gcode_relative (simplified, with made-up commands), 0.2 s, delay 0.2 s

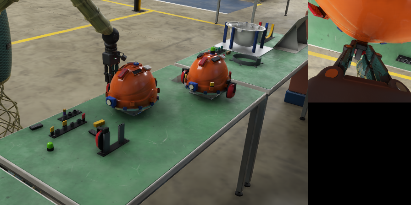R 741 -43 123, 3 0 -100, -58 -82 -2, 28. Base. Camera 950 -1878 875, 1 90 -43, 100 1 5

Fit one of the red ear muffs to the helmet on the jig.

G91 G1 X0.8 Y0.9 Z-1.1 A-1.9 B1.1 C-0.2 S0.1
